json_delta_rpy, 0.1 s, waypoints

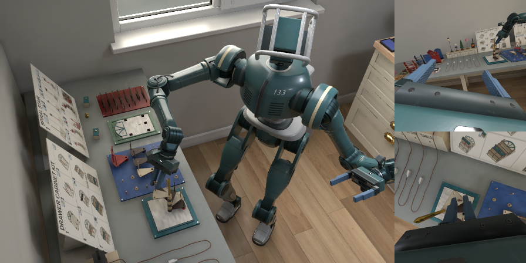R 618 -160 161, 51 1 -86, -1 -100 -1, 15. L 319 435 287, 86 -51 -7, -49 -77 -41, 110. Base. Camera 1294 454 1411, -58 -38 -73, -58 82 4

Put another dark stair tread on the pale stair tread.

{"right": {"position": {"x": -13.9, "y": 2.4, "z": 20.0}, "rotation": {"roll": 0.0, "pitch": -0.1, "yaw": 0.0}}, "base": {"forward": 0.0, "left": -0.2, "turn_left": -0.1}}
